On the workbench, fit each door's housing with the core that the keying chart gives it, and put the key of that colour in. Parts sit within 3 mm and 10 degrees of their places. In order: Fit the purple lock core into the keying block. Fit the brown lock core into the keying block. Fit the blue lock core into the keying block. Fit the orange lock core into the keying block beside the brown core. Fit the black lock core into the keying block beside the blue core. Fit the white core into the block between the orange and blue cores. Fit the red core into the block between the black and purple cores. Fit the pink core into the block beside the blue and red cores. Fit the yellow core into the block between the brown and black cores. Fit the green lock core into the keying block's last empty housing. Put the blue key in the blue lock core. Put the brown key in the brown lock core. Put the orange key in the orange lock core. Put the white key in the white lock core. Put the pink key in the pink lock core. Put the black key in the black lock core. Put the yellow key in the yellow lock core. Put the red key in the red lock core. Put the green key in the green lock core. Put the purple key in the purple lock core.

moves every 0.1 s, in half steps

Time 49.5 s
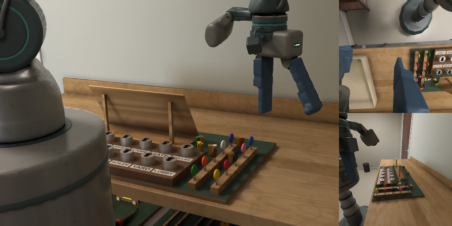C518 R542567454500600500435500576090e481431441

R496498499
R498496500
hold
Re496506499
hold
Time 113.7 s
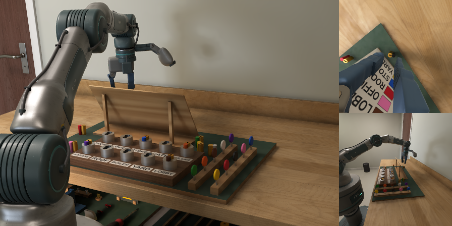C518 R459606611500600499599500516030e444532518

R500542498502500500500
R500518498
hold
hold
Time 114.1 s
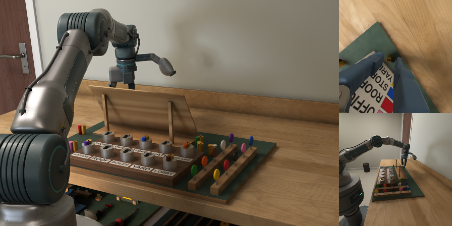C518 R459612612500600500599500516030e444533519

hold
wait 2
R499496494
hold
hold
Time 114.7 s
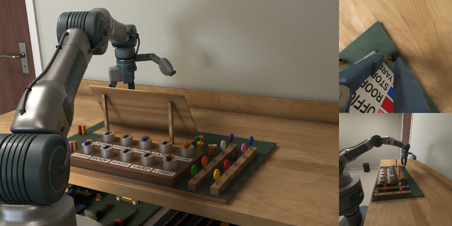C518 R459612611500600500599500516030e444532518

hold
R501512496
R501526494
R501532494
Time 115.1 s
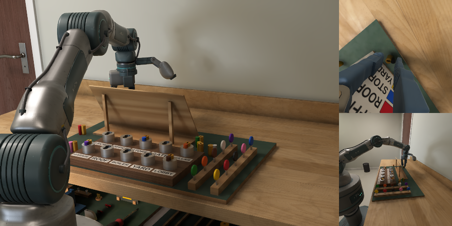C518 R459616611500600500599500516030e445533519

R499528496
R499516496
hold
hold
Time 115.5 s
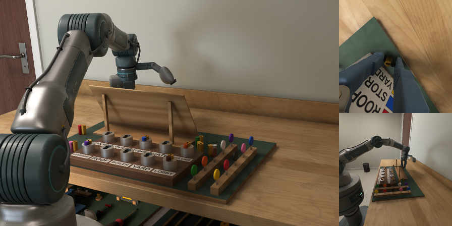C518 R459619611500600500599500516030e445534519

R500496498500500500470
hold
hold
hold
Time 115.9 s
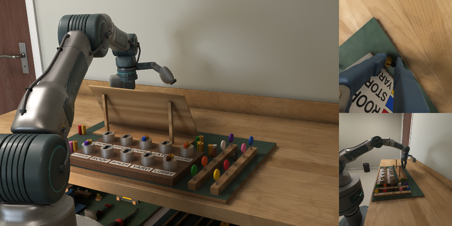C518 R459619611500600500599500516023e445534519

hold
hold
R499476496
R499450496
R499418494502492500500
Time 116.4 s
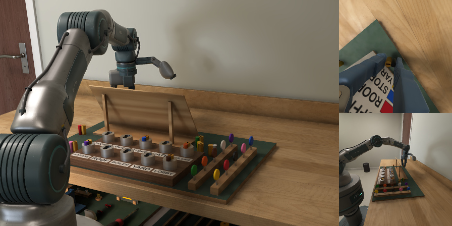C518 R459613611500600500599500517023e444532518

R500400488500484500500
R501394484500474500500
R501406480500466500500
R502424478500462500500
